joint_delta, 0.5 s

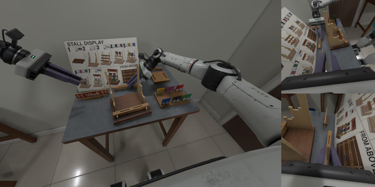R joints 80 23 -85 47 -54 68 -75, 627 -62 834, 3 71 -71, 100 -5 0, 17. L joints 74 42 -50 69 -70 93 -61, 557 181 972, 0 -71 -70, -100 0 0, 20. Torso joints 276. Base. Head -14 46. Camera 148 -20 1246, 67 -17 -72, -25 -97 0

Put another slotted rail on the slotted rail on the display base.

R610521511549512578585483 L501500500500500501500500 E499500
